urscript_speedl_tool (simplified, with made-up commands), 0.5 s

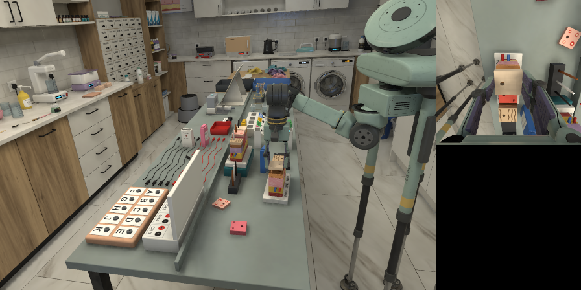R 180 483 946, 1 100 0, -96 0 27, 49. Base. Camera 631, -2 39 92, 100 6 0

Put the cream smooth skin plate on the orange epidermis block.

speedl(in_tool([0.002, -0.001, 0.029, -0.01, 0.01, 0.00]), a=5)
rq_move(171)
set_base([0.000, 0.000, 0.000])
